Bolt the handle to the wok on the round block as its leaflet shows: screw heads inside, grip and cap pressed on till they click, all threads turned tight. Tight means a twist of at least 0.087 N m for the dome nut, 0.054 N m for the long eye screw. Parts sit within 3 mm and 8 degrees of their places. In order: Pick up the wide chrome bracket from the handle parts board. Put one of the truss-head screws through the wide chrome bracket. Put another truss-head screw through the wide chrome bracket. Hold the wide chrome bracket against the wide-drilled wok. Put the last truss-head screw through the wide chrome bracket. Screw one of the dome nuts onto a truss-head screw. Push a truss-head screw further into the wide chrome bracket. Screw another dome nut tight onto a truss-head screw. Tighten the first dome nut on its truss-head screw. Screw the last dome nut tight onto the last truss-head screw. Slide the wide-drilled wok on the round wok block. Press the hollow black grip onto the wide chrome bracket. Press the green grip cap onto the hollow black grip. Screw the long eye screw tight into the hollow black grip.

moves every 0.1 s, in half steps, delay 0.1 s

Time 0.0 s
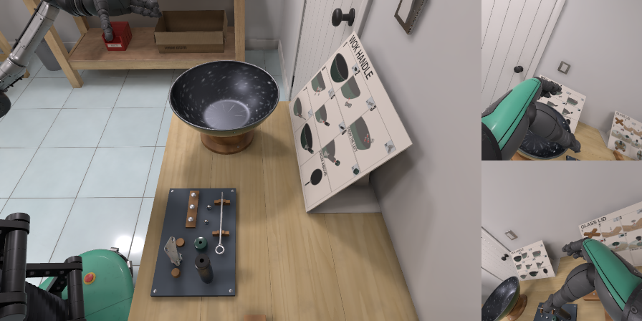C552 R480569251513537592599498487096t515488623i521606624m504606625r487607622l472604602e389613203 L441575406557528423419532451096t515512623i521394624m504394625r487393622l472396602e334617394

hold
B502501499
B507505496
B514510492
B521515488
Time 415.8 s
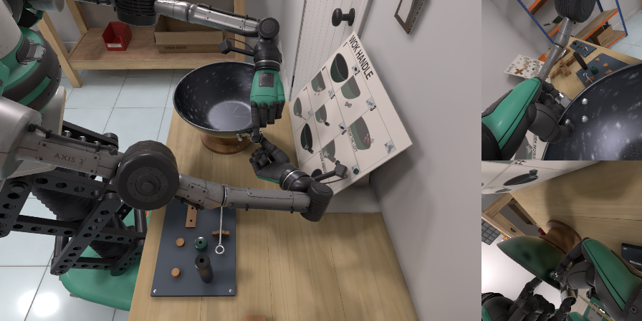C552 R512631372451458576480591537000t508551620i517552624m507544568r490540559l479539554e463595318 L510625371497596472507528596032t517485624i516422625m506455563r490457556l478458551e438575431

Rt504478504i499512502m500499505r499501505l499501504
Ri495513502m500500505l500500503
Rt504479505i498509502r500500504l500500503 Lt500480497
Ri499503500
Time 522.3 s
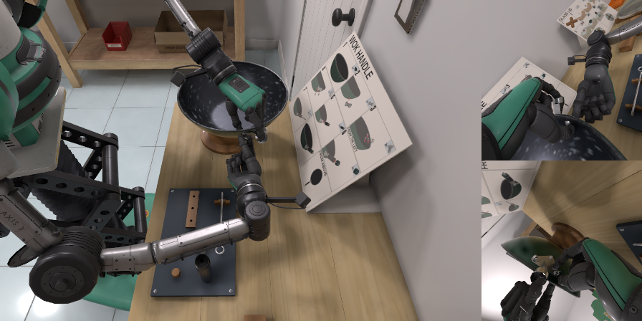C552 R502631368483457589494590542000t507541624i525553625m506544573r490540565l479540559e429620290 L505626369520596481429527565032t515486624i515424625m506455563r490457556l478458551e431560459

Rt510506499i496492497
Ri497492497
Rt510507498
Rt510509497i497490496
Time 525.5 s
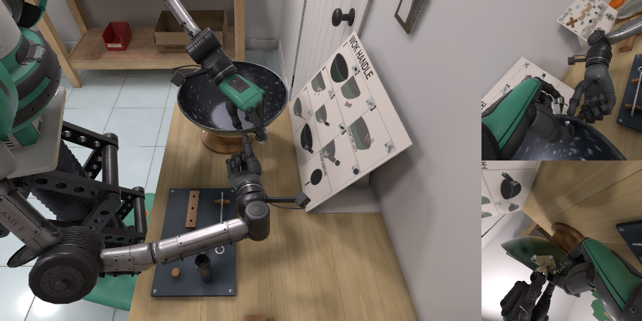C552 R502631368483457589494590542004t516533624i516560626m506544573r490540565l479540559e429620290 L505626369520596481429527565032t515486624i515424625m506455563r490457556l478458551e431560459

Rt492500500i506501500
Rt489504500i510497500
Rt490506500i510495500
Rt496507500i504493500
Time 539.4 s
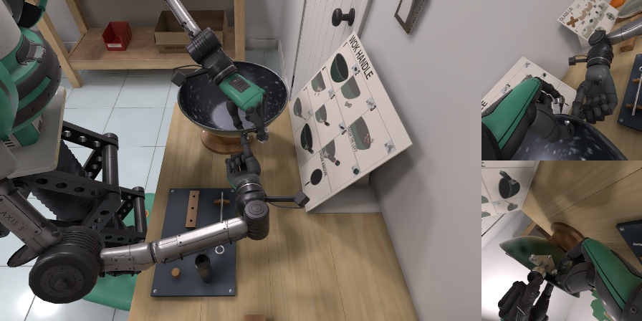C552 R501631368483457589494590542000t513540623i518555626m507545569r490541563l479540556e429620290 L506626369520596482428527564031t515485624i515423625m506455563r490457556l478458551e431560459

Rt501495500i501504500
Rt494500500i506501500
Rt489504500i509496500
Rt489507500i509494500
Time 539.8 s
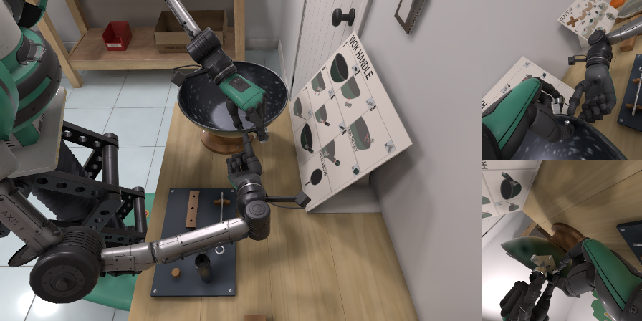C552 R502631368483457589494590542005t514533624i518560626m507545569r490541563l479540556e429620290 L506626369520596481428527564031t515485624i515423625m506455563r490457556l478458551e431560459

Rt495508499i504493499
Rt505510499i498490498
Rt512512497i494486495
Rt513512497i494485494
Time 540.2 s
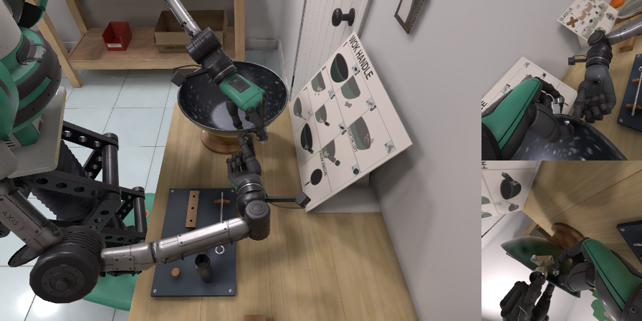C552 R502631368483457589494590542000t505541623i526553625m507545569r490541563l479540556e429620290 L506626369520596481429527564031t515485624i515423625m506455563r490457556l478458551e431560459

Rt513506498i496490496 L500500500
Rt513506498
Rt513508497i497489495
Rt511509496i497487494
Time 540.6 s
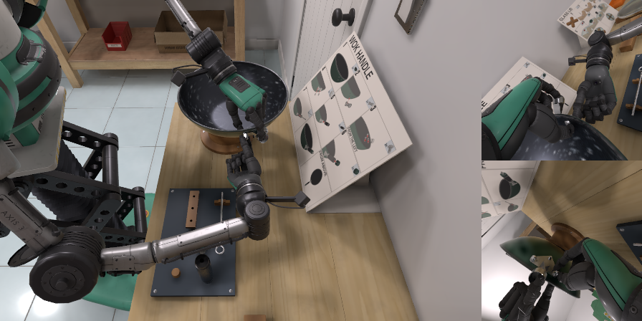C552 R502631368483457589494590542000t510543623i523554626m507545569r490541563l479540556e429620290 L506626369520596481429527564031t515485624i515423625m506455563r490457556l478458551e431560459

R502496499t511511495i497486493
Rt510512494i498485493
Ri499484493
Rt509513494
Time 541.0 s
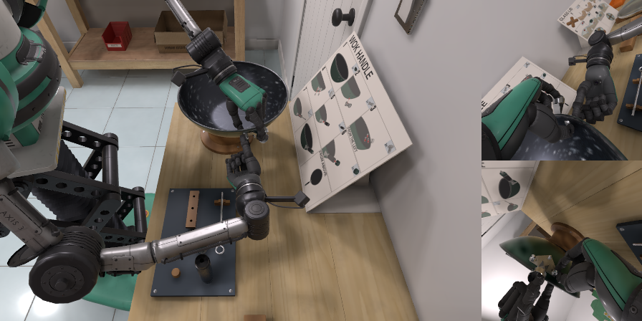C552 R501631368483457589494590542000t512541623i518554625m507545569r490541563l479540556e429620290 L506626369520596481429527564031t515485624i515423625m506455563r490457556l478458551e431560459

hold
Rt504494501i499504500
Rt502489502i498509501 Lt502483497
Rt501488502i499509501
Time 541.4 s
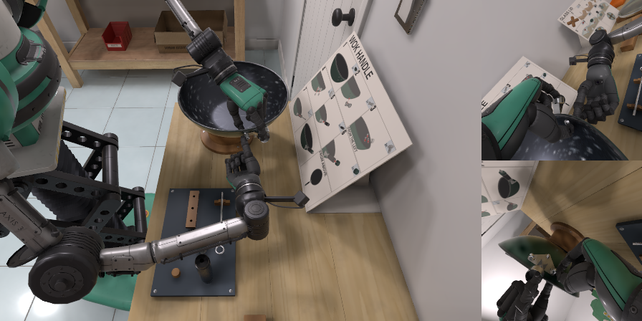C552 R501631368483457589494590542000t514542621i517553624m507545569r490541563l479540556e429620290 L506626369520596482428527564031t515484624i514422625m506455563r490457556l478458551e431560459

Rt497494501i504504500
Rt491501500i508499500
Rt489505500i510495500
Rt493507500i507494500
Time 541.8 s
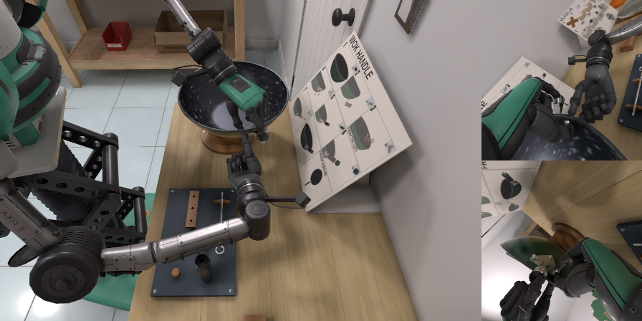C552 R502631368483457589494590542003t509534623i522559625m507545569r490541563l479540556e429620290 L506626369520596481429527564031t515485624i515422625m506455563r490457556l478458551e431560459

Rt501509500i500492499
Rt510512499i495487497
Rt513513497i493484494
Rt513505499i495489496
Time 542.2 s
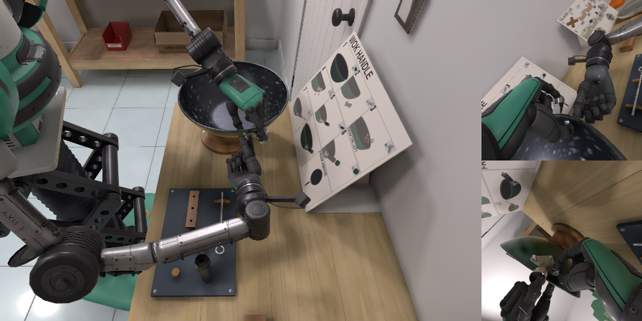C552 R502631368483457589494590542000t508543623i525554626m507545569r490541563l479540556e429620290 L506626369520596481429527564031t515485624i515423625m506455563r490457556l478458551e431560459

Rt512505499
Rt511506498
Rt511508496i498488494
Rt510510495i497486494
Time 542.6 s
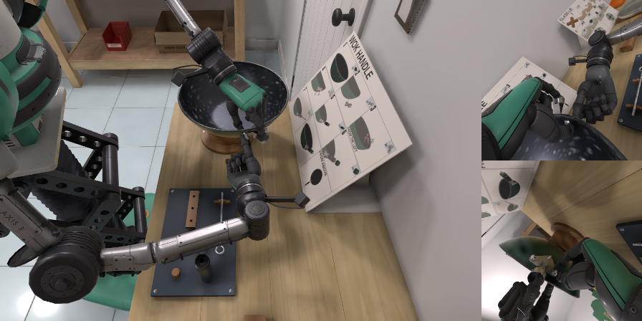C552 R502631368483457589494590542000t511543624i522554626m507545569r490541563l479540556e429620290 L506626369520596481429527564031t515485624i515422625m506455563r490457556l478458551e431560459

Rt510511495i498485493
Rt510511494
Rt508511495i501485494
hold
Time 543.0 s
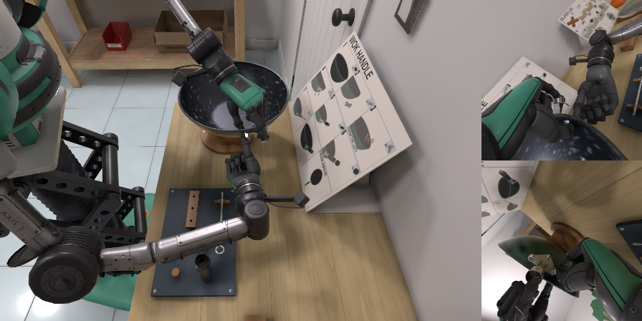C552 R501631368483457589494590542000t515548620i519552625m507545569r490541563l479540556e429620290 L506626369520596481428528564031t515484624i515422625m506455563r490457556l478458551e431560459

Rt502488504i497504501
Rt503485504i498507501
Rt504485503i499507500
Rt500489502i502505500
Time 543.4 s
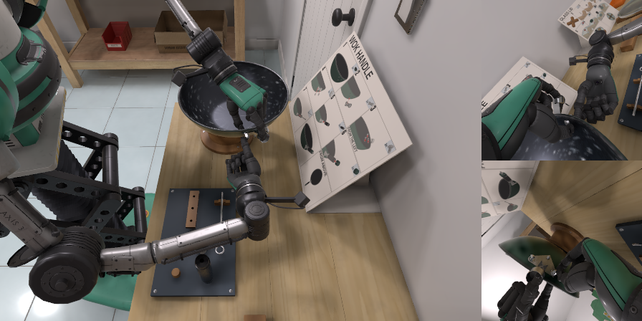C552 R502631368483457589494590542000t513544621i516555626m507545569r490541563l479540556e429620290 L506626369520596481428527564031t515485624i515422625m506455563r490457556l478458551e431560459

Rt494498501i507501500
Rt489504500i510496500
Rt490506500i509494500
Rt497508500i503493499
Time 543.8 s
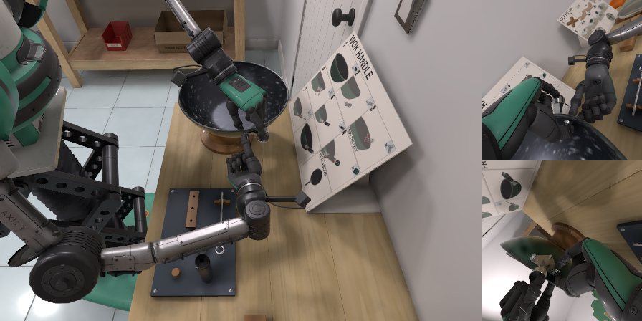C552 R502631368483457589494590542001t507536624i524557626m507545569r490541563l479540556e429620290 L506626369520596481429527564031t515485624i515422625m506455563r490457556l478458551e431560459

Rt506510499i496489497
Rt513513498i493485495
Rt514506499i494488496
Ri496490496
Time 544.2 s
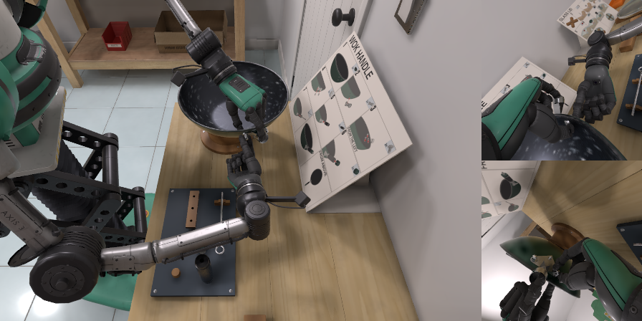C552 R502631368483457589494590542000t509544623i524553626m507545569r490541563l479540556e429620290 L506626369520596481429527565031t515485624i515422625m506455563r490457556l478458551e431560459

Rt511506498
Rt511508497i498488495
Rt510510495i498487494
Rt510510495i498485493
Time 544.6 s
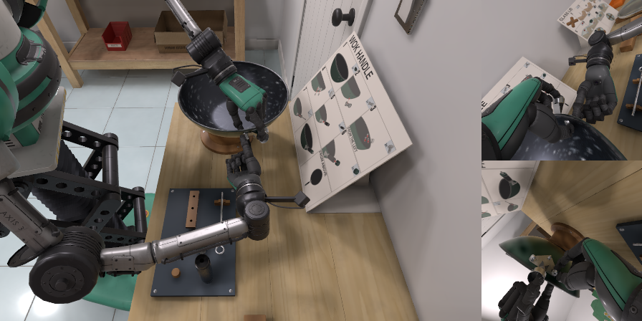C552 R502631368483457589494590542000t511543623i521554626m507545569r490541563l479540556e429620290 L506626369520596481429527564031t515485624i515422625m506455563r490457556l478458551e431560459

Rt510511494
Rt509512494i498484493
Ri499484493
Rt505511496i501485494
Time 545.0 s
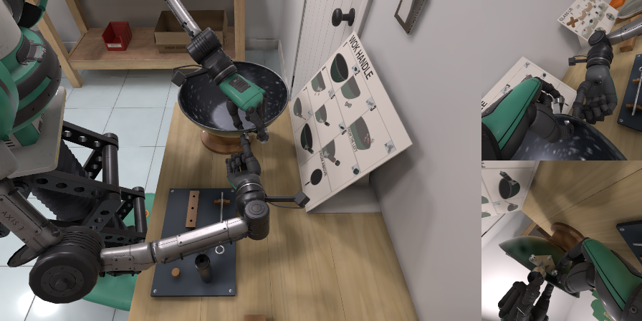C552 R501631368483457589494590542000t513545621i517551624m507545569r490541563l479540556e429620290 L506626369520596481429527564031t515484624i515422625m506455563r490457556l478458551e431560459

Rt503501499i501495497
Rt503490502i499505500
Rt504486503i499509501
Rt503487503
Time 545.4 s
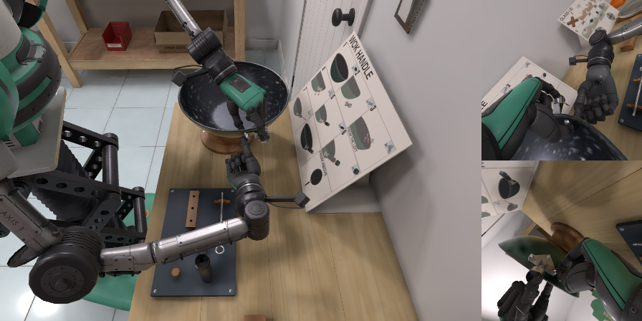C552 R501631368483457589494590542000t513545620i517552624m507545569r490541563l479540556e429620290 L506626369520596481428527564031t515484624i515422625m506455563r490457556l478458551e431560459

Rt502492502
Rt498498500i501502500
Ri502500500
Rt501500500i499500500
Rt501500501m500499503r500500502l500500502
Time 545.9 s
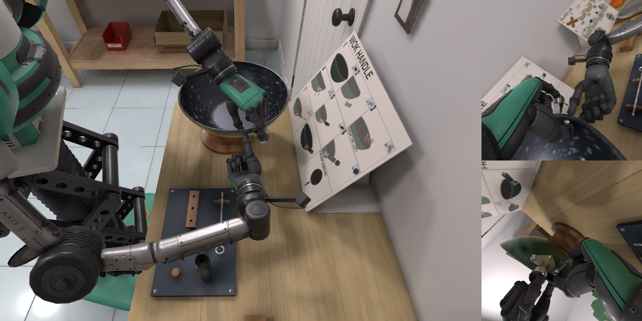C552 R502631368483457589494590542005t514533623i517560625m507545569r490541563l479540556e429620290 L506626369520596481429527564031t515484624i515422625m506455563r490457556l478458551e431560459

Ri498501500m500499504l500498503
Rt500500501m500500502l500499503
Rm500500502r500500502
Rr500499501
Rr500499501
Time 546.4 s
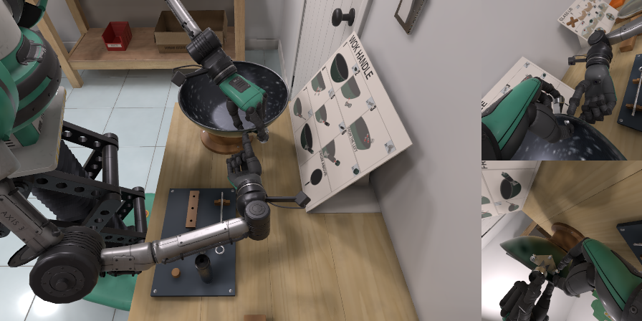C552 R502631368483457589494590542005t515533624i515561625m507544573r490541565l479539559e429620290 L506626369520596481429527564031t515484624i515422625m506455563r490457556l478458551e431560459

Rm500499501
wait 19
R500500500499500494500
R503500501501498484500
R505498502503496474500
R505498502503496470500
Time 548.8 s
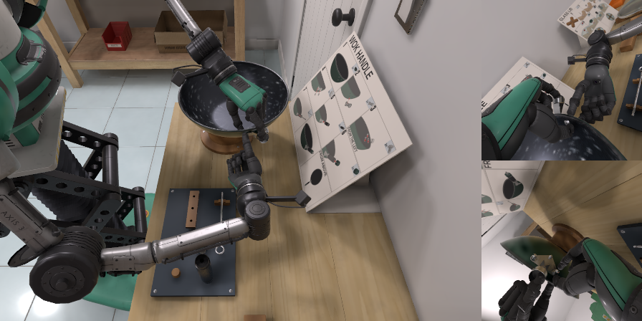C552 R502631368479458588500590543005t515533624i515561625m507543574r490540566l479539559e430620291 L506626369520596481429527564031t515485624i515422625m506455563r490457556l478458551e431560459

R504498500503500465500
R503498501503504465500
R500498500503508465500
R500498500504510467500
